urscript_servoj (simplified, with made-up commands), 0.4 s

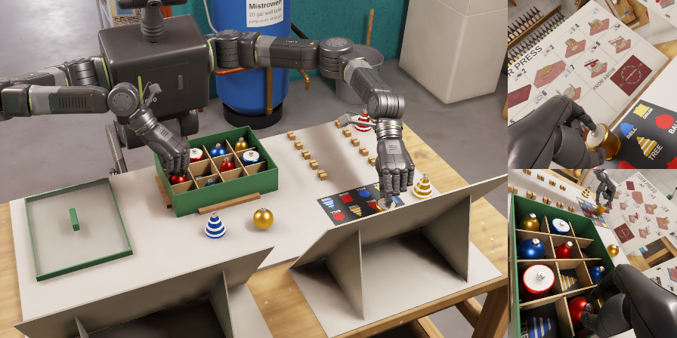R joints 130 44 -102 119 -90 54 -145, 465 -63 942, 2 2 -100, 71 71 3, 6, tips 15 31 125, 16 59 126, 7 45 63, -10 43 56, -22 42 51. L joints 110 50 -95 60 107 -39 -16, 743 360 936, 32 -12 -94, -88 32 -34, 17, tips 15 -23 124, 15 -68 126, 6 -44 74, -10 -40 66, -21 -39 60. Torso joints 159. Base. Camera 1575 -297 1852, -72 28 -63, 37 93 -1
right: servoj([2.2614, 0.7643, -1.7752, 2.0826, -1.5668, 0.9452, -2.5241])
right: rq_move(238)
right: set_thumb([0.015, 0.031, 0.125])
right: set_index([0.016, 0.059, 0.126])
right: set_middle([0.007, 0.045, 0.063])
right: set_ring([-0.010, 0.043, 0.056])
right: set_little([-0.022, 0.042, 0.051])
left: servoj([1.9249, 0.8694, -1.6539, 1.0409, 1.8755, -0.6787, -0.2836])
left: rq_move(209)
left: set_thumb([0.015, -0.023, 0.124])
left: set_index([0.015, -0.068, 0.126])
left: set_middle([0.006, -0.044, 0.074])
left: set_ring([-0.010, -0.040, 0.066])
left: set_little([-0.021, -0.039, 0.060])
set_torso([0.159])
set_base([0.000, 0.000, 0.0000])

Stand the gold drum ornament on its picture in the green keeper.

right: servoj([2.3540, 0.7625, -1.7088, 2.0349, -1.4606, 1.0612, -2.4990])
right: rq_move(205)
right: set_thumb([0.015, 0.024, 0.124])
right: set_index([0.015, 0.070, 0.125])
right: set_middle([0.007, 0.044, 0.070])
right: set_ring([-0.010, 0.042, 0.063])
right: set_little([-0.022, 0.040, 0.057])
left: servoj([1.9234, 0.8706, -1.6541, 1.0429, 1.8743, -0.6780, -0.2830])
left: rq_move(252)
left: set_thumb([0.016, -0.031, 0.123])
left: set_index([0.017, -0.057, 0.123])
left: set_middle([0.006, -0.044, 0.071])
left: set_ring([-0.010, -0.040, 0.063])
left: set_little([-0.021, -0.039, 0.058])
set_base([0.000, 0.000, 0.0001])
